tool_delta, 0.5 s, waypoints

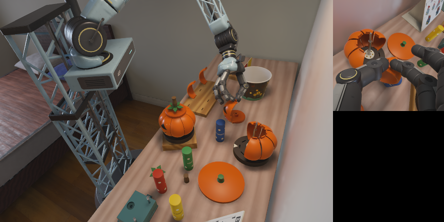R 221 569 728, 0 62 -78, -96 -21 -17, 0, tips 0 -11 175, 30 51 178, 0 12 175, -30 50 178. Base. Camera 818, -9 64 77, 99 14 0

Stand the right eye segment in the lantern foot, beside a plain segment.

R518493628517505485500t500507497i500501501m500491497r500500500 B500500500
